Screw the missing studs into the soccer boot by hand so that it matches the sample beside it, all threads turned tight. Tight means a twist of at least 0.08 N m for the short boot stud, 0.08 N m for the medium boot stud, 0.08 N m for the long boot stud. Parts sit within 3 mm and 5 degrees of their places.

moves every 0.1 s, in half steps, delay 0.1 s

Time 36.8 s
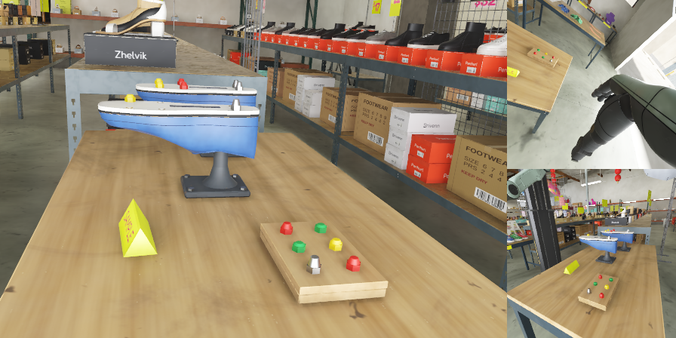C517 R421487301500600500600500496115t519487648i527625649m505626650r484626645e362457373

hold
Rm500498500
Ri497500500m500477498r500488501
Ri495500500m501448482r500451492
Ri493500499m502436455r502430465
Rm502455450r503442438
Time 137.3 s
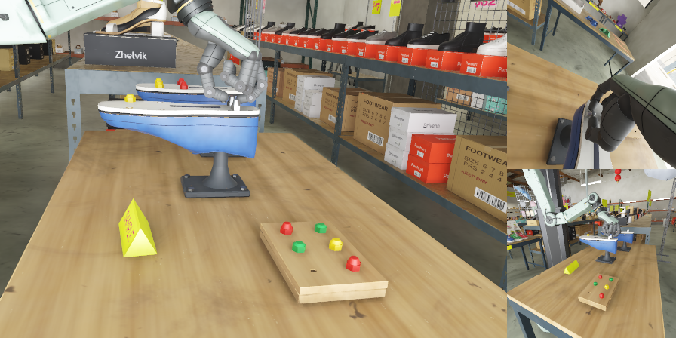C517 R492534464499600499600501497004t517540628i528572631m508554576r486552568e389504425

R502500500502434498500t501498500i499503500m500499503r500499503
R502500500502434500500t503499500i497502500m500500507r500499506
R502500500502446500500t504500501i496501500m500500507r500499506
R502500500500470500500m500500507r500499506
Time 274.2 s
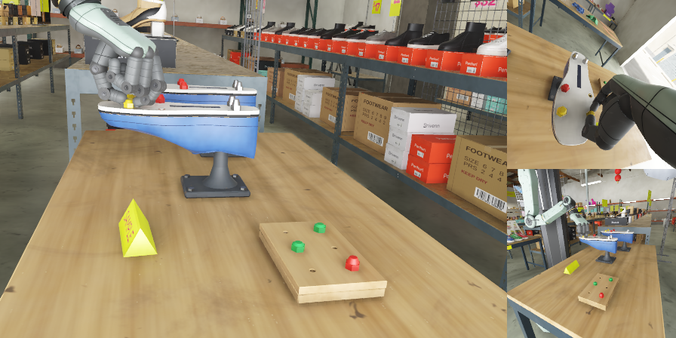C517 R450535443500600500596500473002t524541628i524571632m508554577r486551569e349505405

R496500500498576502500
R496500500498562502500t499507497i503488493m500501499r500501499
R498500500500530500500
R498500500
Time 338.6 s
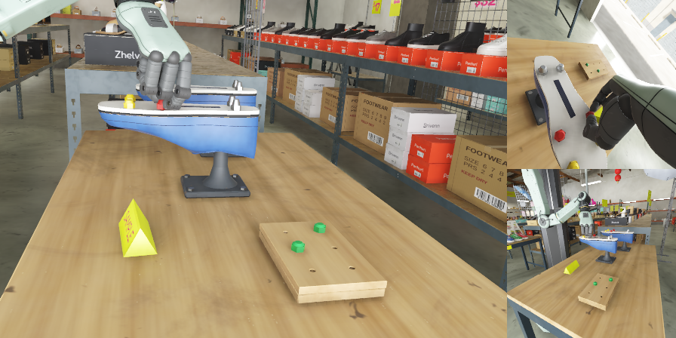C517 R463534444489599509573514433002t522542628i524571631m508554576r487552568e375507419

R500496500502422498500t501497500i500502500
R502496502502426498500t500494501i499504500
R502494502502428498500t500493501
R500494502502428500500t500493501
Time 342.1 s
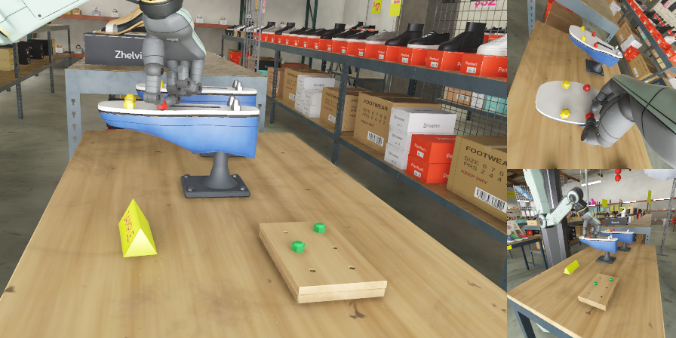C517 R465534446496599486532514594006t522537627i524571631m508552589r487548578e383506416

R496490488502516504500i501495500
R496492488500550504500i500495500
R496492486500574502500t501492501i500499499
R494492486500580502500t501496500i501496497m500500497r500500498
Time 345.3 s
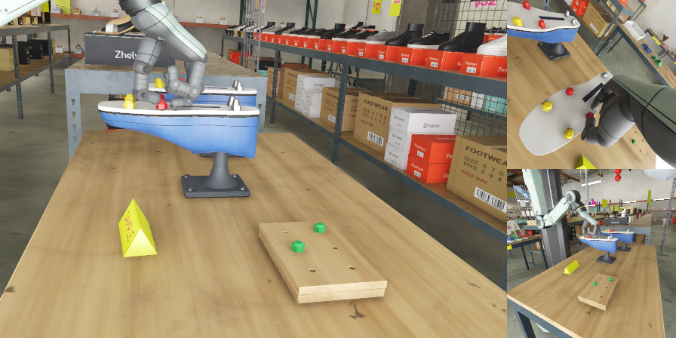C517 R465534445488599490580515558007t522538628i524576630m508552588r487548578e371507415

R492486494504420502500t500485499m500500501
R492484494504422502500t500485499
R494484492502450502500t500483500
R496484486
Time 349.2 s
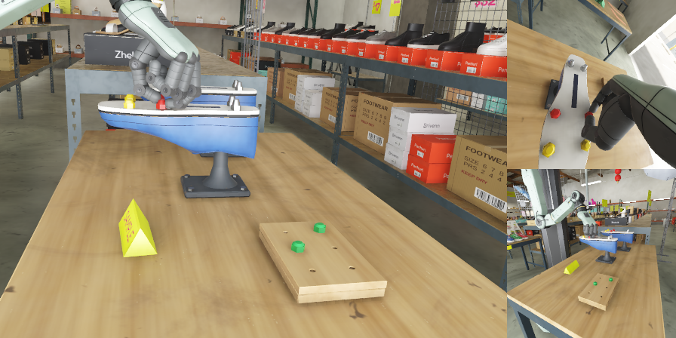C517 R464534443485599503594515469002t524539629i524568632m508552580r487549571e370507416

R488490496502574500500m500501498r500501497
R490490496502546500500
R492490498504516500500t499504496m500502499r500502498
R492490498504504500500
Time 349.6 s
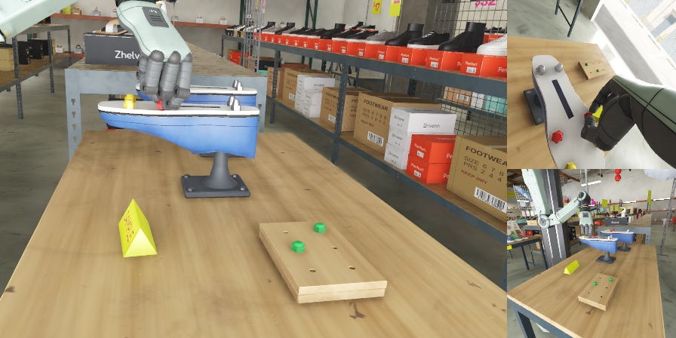C517 R463534443488599509569514429002t525538629i524567632m508553577r487550568e376506419

hold
Rt499504497i502492495
R492488498504498498500t500501499i501497498
R492486498504492498500t500499500i500501500
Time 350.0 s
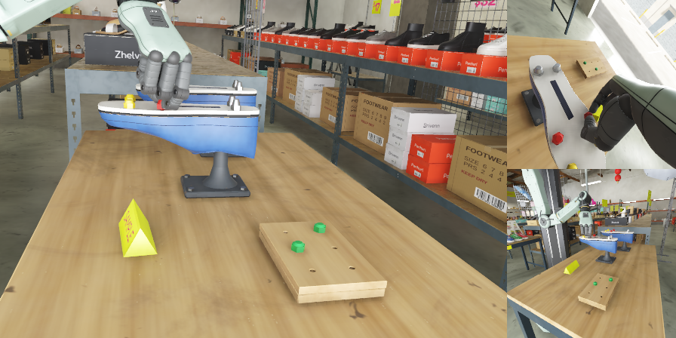C517 R463534443488599509567515428003t525538629i524566632m508554576r487552567e376506420

R494486498504464498500
R496486498506436498500i499501500
R498486498506426498500t499496499i500501500
R496486498506424498500t499493500i500503500
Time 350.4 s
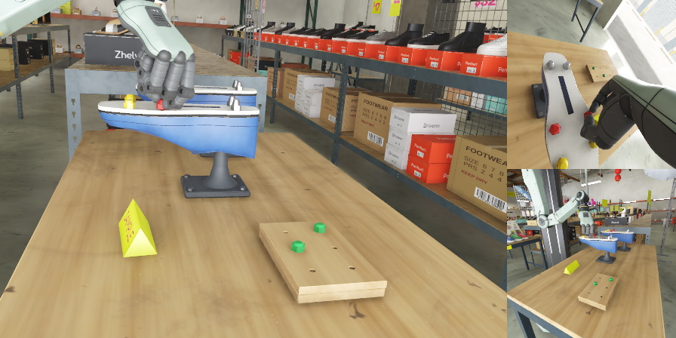C517 R463533443485599506584516448002t526540629i524568632m508554576r487552567e373507418

R496486500508426496500t498489499i499507499m500499504r500498504
R496486500508430498500t496488499i499509498m500499507r500498506
R494486498508432498500t496487499i499506498m500500507r500499506
R492484496508430498500t496486499i500501499m500500507r500499507
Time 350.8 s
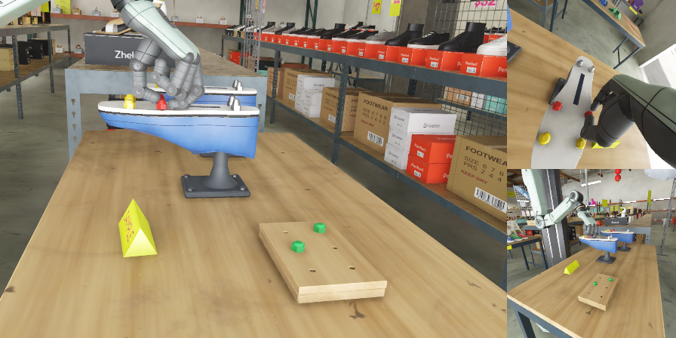C517 R464534443483599498599517500006t525539629i524575631m508553580r487550571e369507415

R490482496508430498500t496486499i500499500m500499506r500499506
R492482494508430500500t496485500m500499505r500499505
R492482494506426502500t496483500
R492482492506422500500t497482499i500499500m500500502
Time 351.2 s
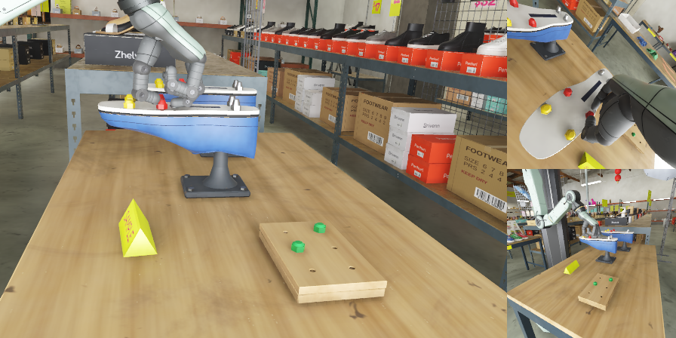C517 R465534444486599491585516551007t523539628i523577630m508552588r487549578e371507415

R492482492506420502500t497481499
R492480488506424502500t498481500
R494480484506452502500t499485499
Rt503483500
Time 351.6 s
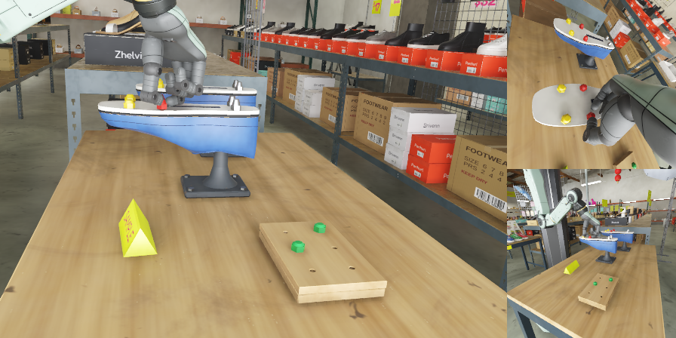C517 R464534445494599486542515590007t519537627i524576630m508552589r487549579e380506415

R498480482t500483501
Rt505484501
R498480484502500506500t503482502
Rt505484501
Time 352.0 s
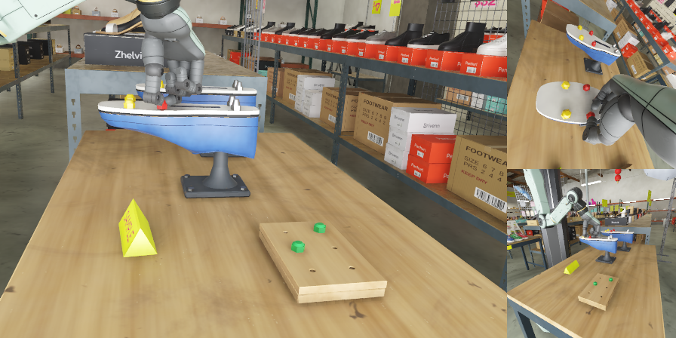C517 R465534445495599487535514592007t521538627i524576630m508552590r487549579e382506415

Rt504481502
Rt504484500
R492482486t504481501
hold
hold
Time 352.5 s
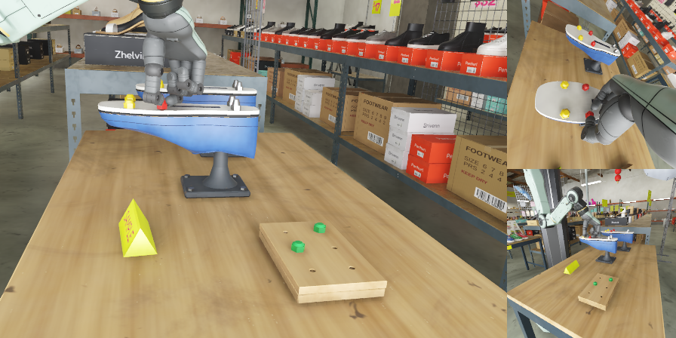C517 R465534445495599487535514593007t523538628i524576630m508552590r487549579e383506415

Rt505484500
Rt505481501
Rt505484500
Rt505482501
Rt505484500
hold
Rt505482501
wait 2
R490482486t501483501i500498500
R488484484500502502500t499485501i500495501
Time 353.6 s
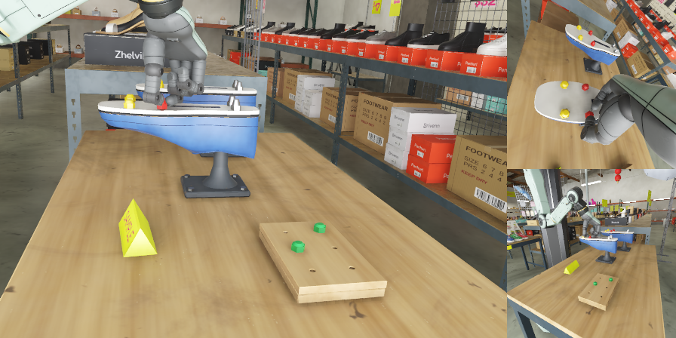C517 R465534445495599487535514593007t523538628i524576630m508552590r487549579e383506415

R488484484500504502500t499486500i501495500
R490484486502508504500i501495500
R492484486502536504500t500485501i501494500
R492484484500568502500t501487501i500499499
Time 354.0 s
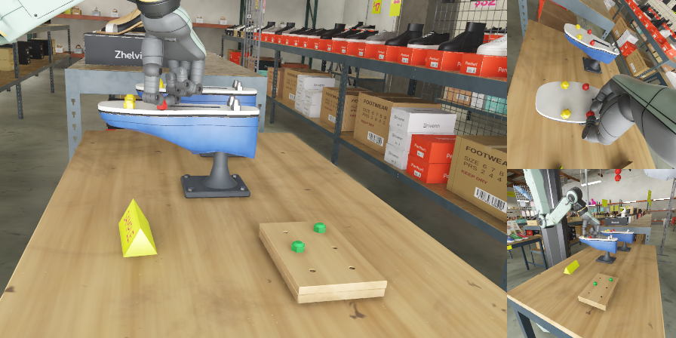C517 R465534445494599487538514591003t522540627i524571631m508552590r487549579e382506415

R492484484498580502500t501491500i501496497m500500498r500500499
R490484484500578502500t501495499i501493495m500499496r500500496
R490484486500574500500t501496498i502489494
R490486486500572500500m500500496r500500496
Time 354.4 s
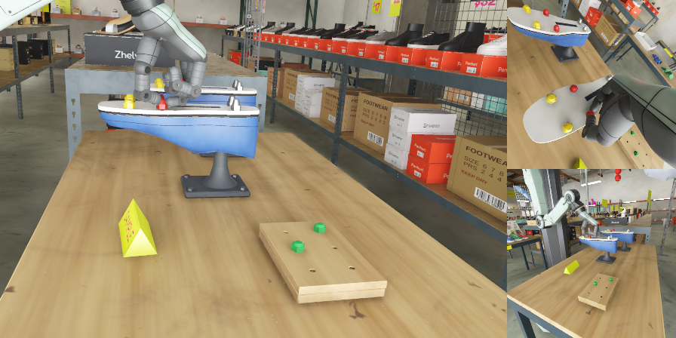C517 R464534444487599492580515558001t523541628i524572631m508552588r487549578e372507415

R490486488502570500500t500499498i502486494m500500496r500500497
R488484488502570502500m500500496r500500497
R488484488502570502500m500500496r500501497
R488486490502570500500
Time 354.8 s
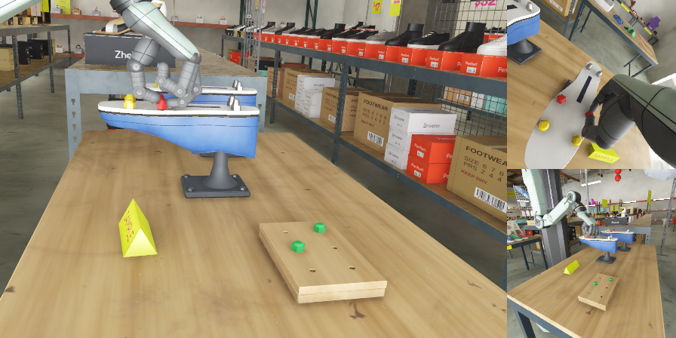C517 R464534443485599498598515508001t524541628i524570632m508552582r487549573e367507414

R488488490502572500500m500500496r500501497
R486488492502574500500
R486488494504576500500m500501497r500501497
R488488494504574500500
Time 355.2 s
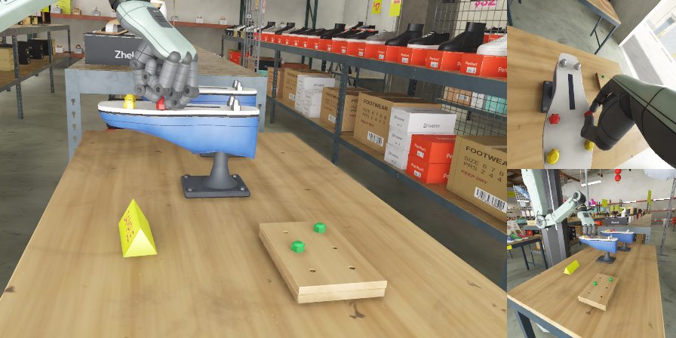C517 R464534443486599505588514456001t525539628i524568631m508552578r487550570e371507416

R490486496502546500500t498507496i503485493m500502499r499501498
R490488496504516498500
R492488498
hold
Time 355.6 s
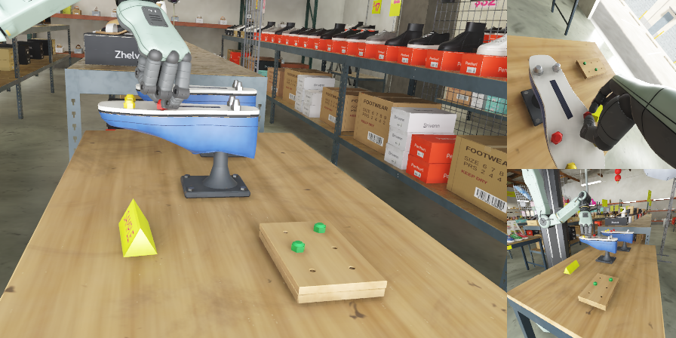C517 R463534443489599509568514428003t526538629i526566632m508554576r486551567e376506419

Rt498506497i501489494
R492488500504498498500t499502498i500496498
R492484500504492498500t500499500i500501500
R496488500506464498500
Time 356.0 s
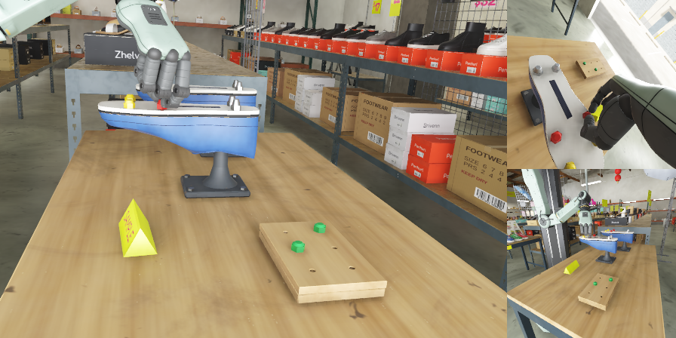C517 R463532443488599509569514429001t525540628i526567633m508554576r486551567e376506420

R500496500504436500500t501497501i500502500
R502500500502426500500t500498500
R502500500502426498500t500496500i500502499
R502500500504428498500t499495500i499507499m500499504r500499504
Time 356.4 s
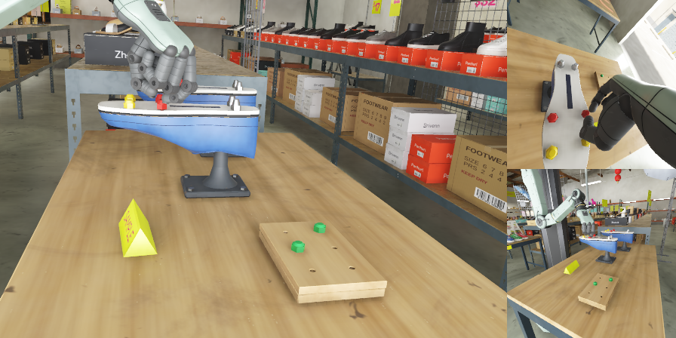C517 R463531442485599504593516467006t526537629i526569632m508554576r486551567e371507416

R500500502502430498500t498497500i499509498m500500507r500499506
R500500502502432498500t497501500i498506499m500500507r500499507
R502500502502432500500i498501499m500500507r501499507
R504500502502432500500t498503500m500499506r501499506
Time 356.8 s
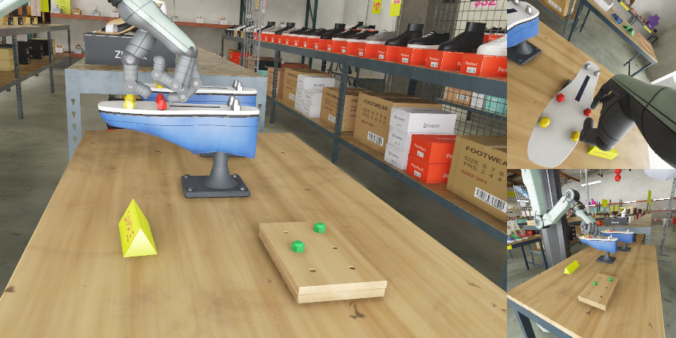C517 R463532442485599497597515520012t524534629i524578631m508554583r486550574e368507415

R502500502502430500500m500499505r500499504
R500500502502428500500i500499500m500500502r500499502
R502498502502426500500m500500501
R502500502502422500500m500500501r500500501
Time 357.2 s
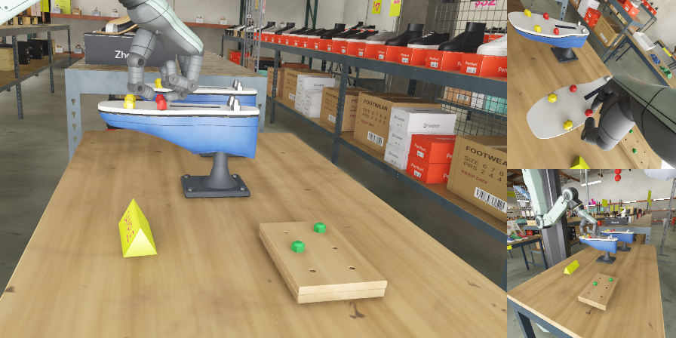C517 R463532443488599491572515568009t523536629i523576630m508553589r486548579e373507415

R500500500500424500500
R500498500500452500500
hold
hold
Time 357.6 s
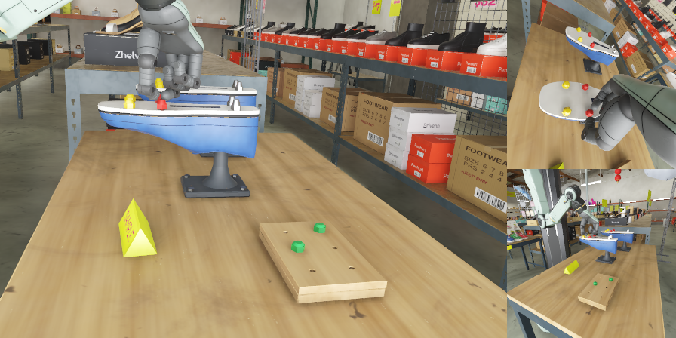C517 R464531443494599487535514593008t523537629i523576630m508552590r486549580e383506415

hold
R504502506
R508504510500500498500
R506506508
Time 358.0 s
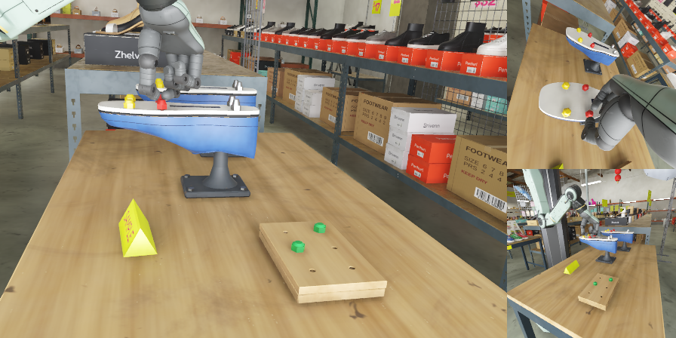C517 R464532444494599487536514592008t523537629i523576630m508552590r486549580e383506415

R500508504
R498508500
hold
R500502500
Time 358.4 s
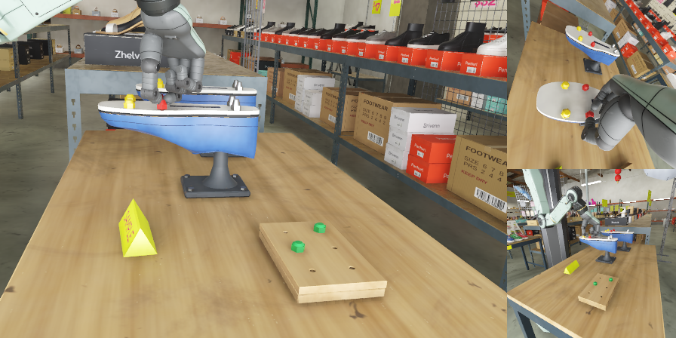C517 R465533444495599487536514592008t523537629i523576630m508552590r486549580e383506415

hold
hold
R500500500
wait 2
R500502500498502500500t500501499i500498500
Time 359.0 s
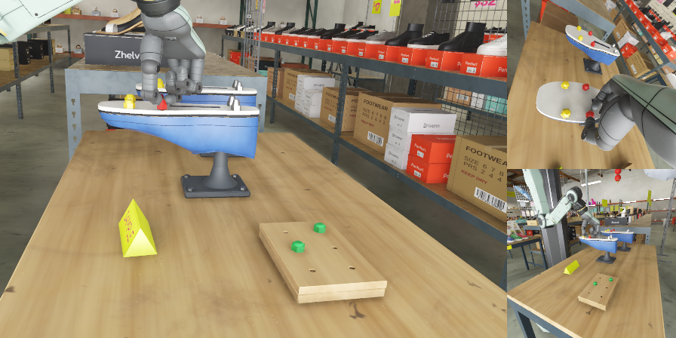C517 R465534444495599487536514592008t523537629i523576630m508552590r486549580e383506415

R500504500t500504499i501495500
R498504500500502500500
R500502500500508500500i501495500
R500500498500538500500i500495500
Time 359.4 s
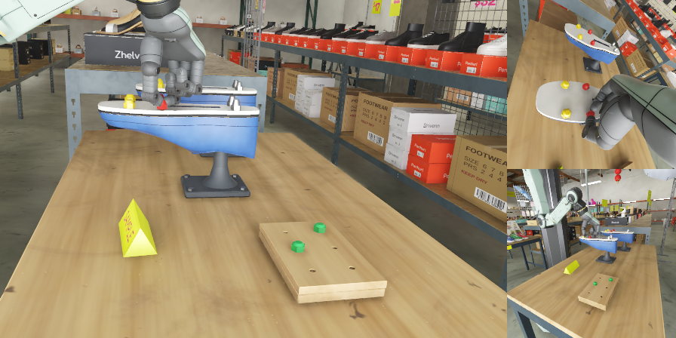C517 R465534444494599487538514592003t523540628i524572631m508552590r486549580e382506415

R500500496500568500500t500497500i500499500
R498500496500576498500t500501498i500496497m500500498r500500498
R496500496498576498500t501506497i502493496m500499496r500500496
R496500496498574500500t501509496i502490494
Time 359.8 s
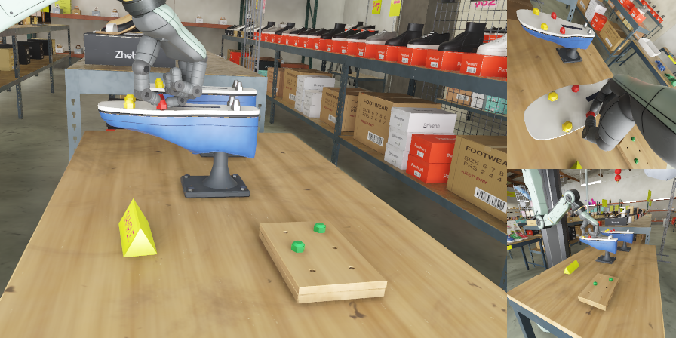C517 R465534444489599491576514563004t522539628i524571631m508552588r486549579e374507415

R498500496500570500500t501508497i502490495m500500496r500500496
R496500496500570498500t501509496i502488494m500500496r500500497
R496500496500570498500m500500496r500500497
R496502498500570500500t500509496m500500496r500501497
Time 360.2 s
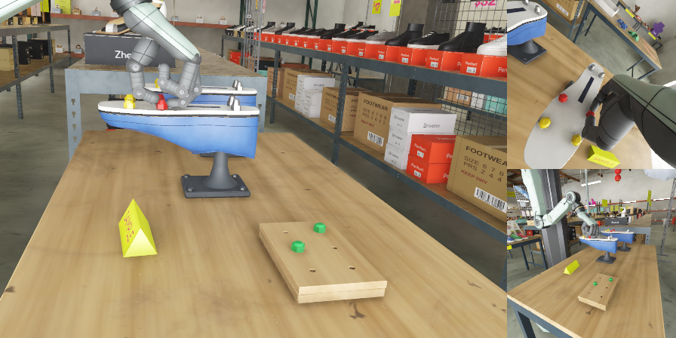C517 R464534444486599498598514514003t523540628i524571631m508552583r486549574e368507415

R496502498498570500500m500500496r500501497
R496500500498570500500
R496502500500572500500m500501497r500501497
R496502500500572500500
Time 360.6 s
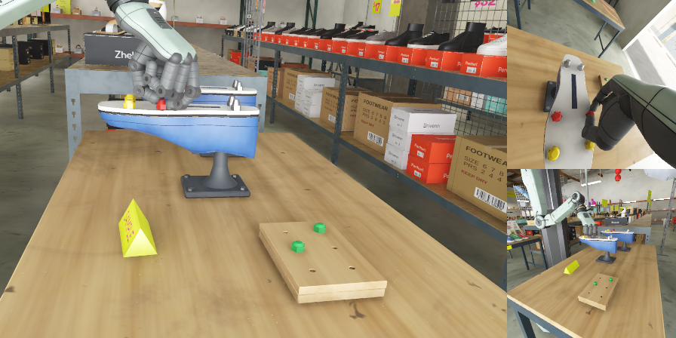C517 R464534444487599505591514461003t523540628i525571631m508552579r486550571e369507415

R496500500498546502500
R498500502498516502500m500501498r500501498
hold
hold
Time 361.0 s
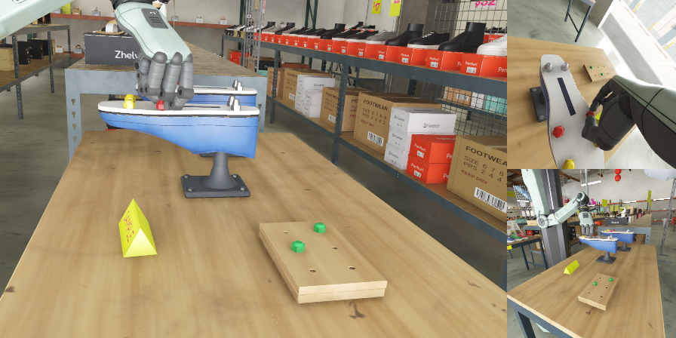C517 R463534444489599508576513437003t523540628i525571631m508554576r486551568e373507418

Rt499507497i501491495
R500500500500490500500t500503499i501496498
R500500500500462498500t500499500i501500500
R500500500500436498500i500501500
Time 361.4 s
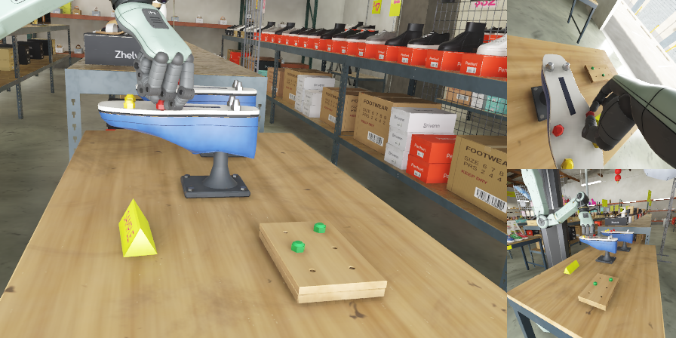C517 R463534444489599507581513442003t523540628i524571631m508554575r486551567e373507418

R500498500500428496500t500498500i500502500
R502498502500430494500t500498500
R502500502500434494500t500497500i500503500
R502500502500438494500t500498500
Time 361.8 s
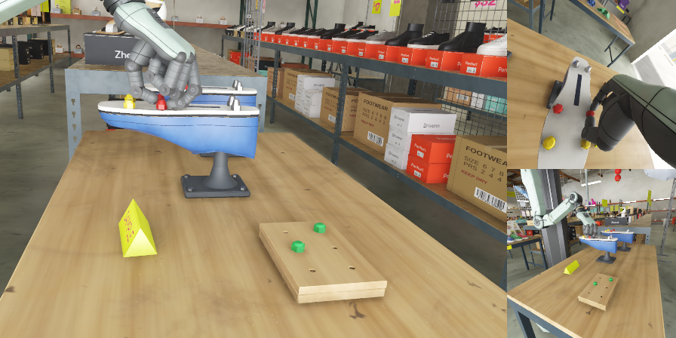C517 R464534444489599501599511491006t523538628i525573631m508554575r486551567e366507414

R502500500500440496500t500499500
R502500500502442496500i499502500m500499506r500498505
R502500500504440496500t499501501m500499507r500499506
R502500502504438496500i499500500m500501508r500500508
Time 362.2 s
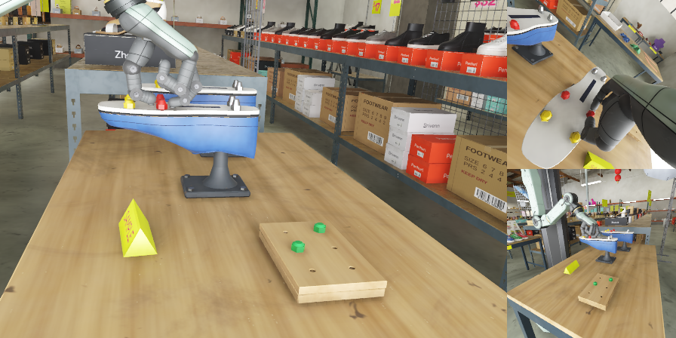C517 R464534444493600497593508537009t523536628i524576631m508553579r486550570e364507414

R502500502502436496500i500500499m500500507r500499507
R500500502502432496500m500500506r500499505
R502500502504426498500m500499505r500498504
R502500500504420500500r500499502
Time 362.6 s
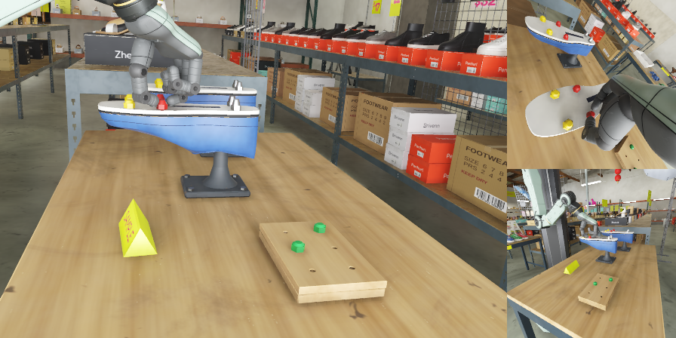C517 R464534445498600497562504578008t522537629i524576630m508553588r486549578e369507414

R500500500504414500500
R500500502504412500500
R500498502504438502500
R500498500502474502500
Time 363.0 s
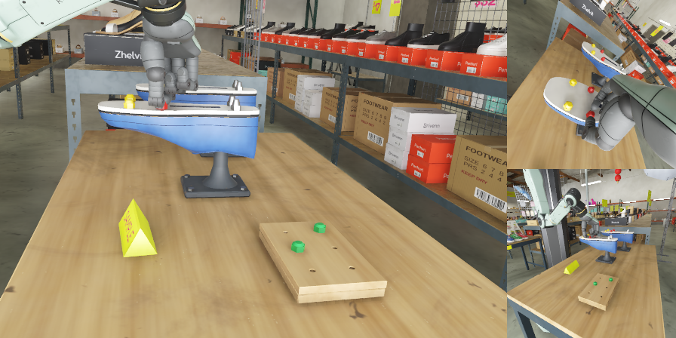C517 R465534445501600500504500600008t522537629i524576630m508552590r486548579e385505414

R498500500500494502500
hold
hold
hold
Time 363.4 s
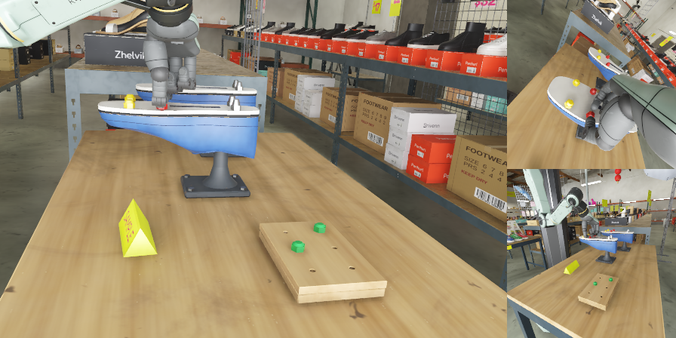C517 R465534445500600500498500600008t522537629i524576630m508552590r486548579e389504414

R502506500i500499500
R500512500498502500500t500503500i500496500
Rt500504500i500495500
R500502500500502500500i501495501
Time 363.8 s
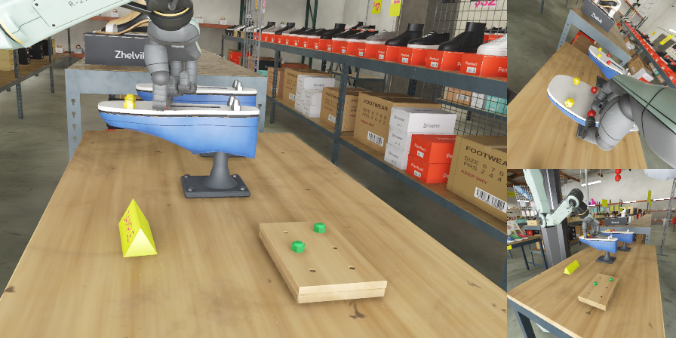C517 R465536445500600499499501600005t522538629i524574630m508552590r486548579e389504414

R500502500500504500500t500498500i500496501
R500502500500510500500t500501498i500498499
R500504498500540500500t501508496i501494497m500500497r500501497
R500504496500574498500t502514493i502490494m500499496r500500496
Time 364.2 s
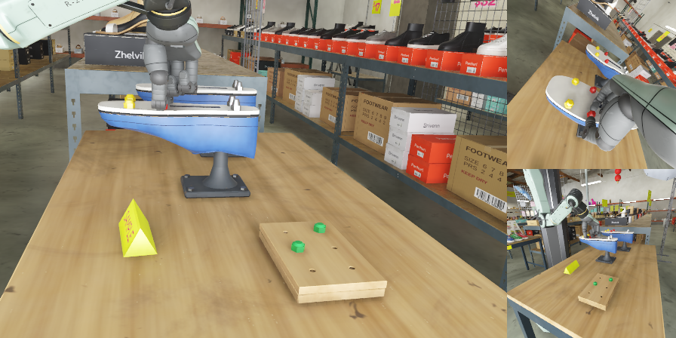C517 R465536445499600499507501600004t522538629i524570630m508552589r486548579e388505414

R498500496500586498500t502514493i502489494
R498502496500584498500t502515494i503487494m500500496r500500497
R498502498498580500500m500500496r500500497
R496502498498574500500i502487493m500500496r500500497
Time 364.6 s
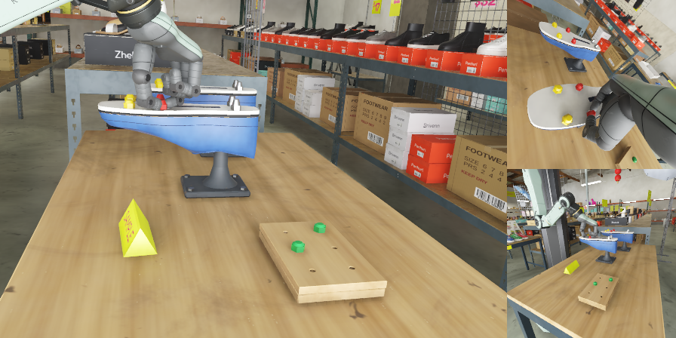C517 R465536444500600500564500576002t522540628i526571630m508552584r486549575e371507414

R496502500500568498500m500500496r500501497
R496502500500560498500m500500496r500501497
R498502500498538500500
R498502500498516500500m500501497r500501497
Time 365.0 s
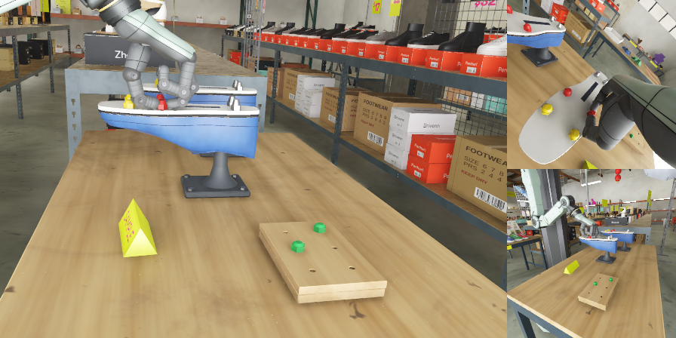C517 R465535444500600500592500538002t522541628i524571630m508552579r486549571e359507413

R500502500500506500500
R500502502500504500500
Rm500501499r500502499
hold
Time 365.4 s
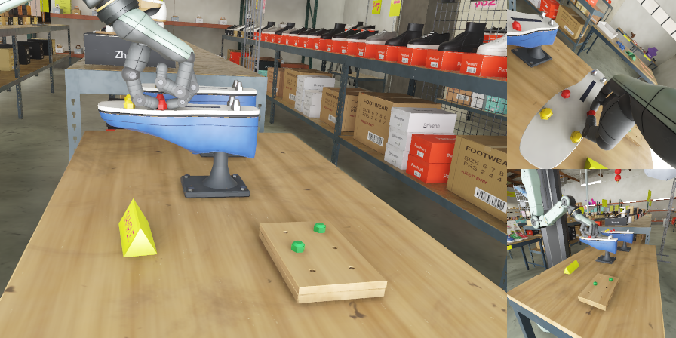C517 R465535444500600500594500533002t522541628i524571630m508553577r486550568e358507412

hold
R500496502t501507497i501493496r500499500
R500492502498494500500t500501500i500499500
R500492502498474500500t500499500i500501500
R502492502500452500500
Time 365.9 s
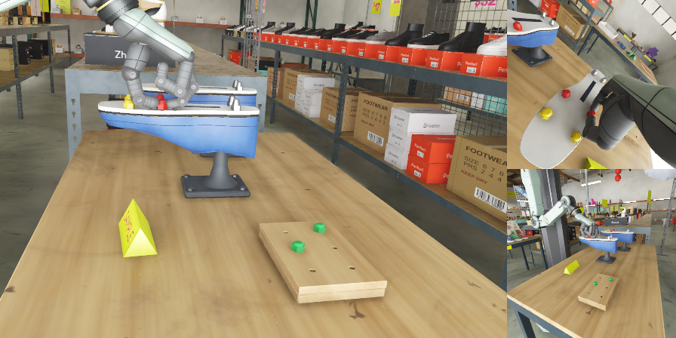C517 R464535444500600499594500535003t522540629i524571631m508554576r486551568e359507413

R502498500500440502500t500499499i500501499
R502500500500436502500t500498500i500503500m500499502r500500502
R502500502500432502500t500497500i499504500r500499502
R500500502500428502500t500498500m500499504r500499503
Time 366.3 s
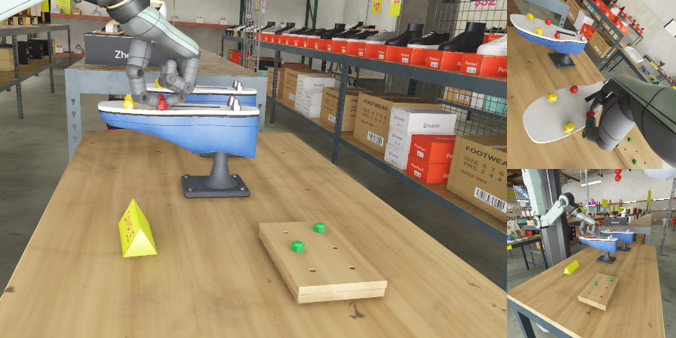C517 R465534444500600499571500571005t522539628i524573630m508553576r486551568e367507414

R500500502502422502500m500499507r500498506
R500500502502422502500m500500507r500499507
R502500502500450502500m500500507r500499507
R502500500500480502500m500500505
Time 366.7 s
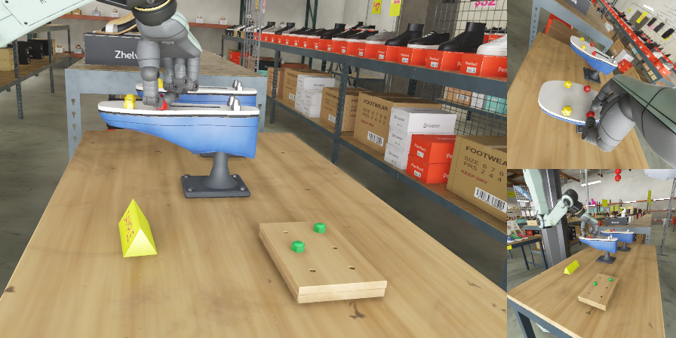C517 R465534445501600500520500598008t522537628i524576631m508552584r486549575e382506414

Rr500500503
Rm500501502
Rr500500501
hold
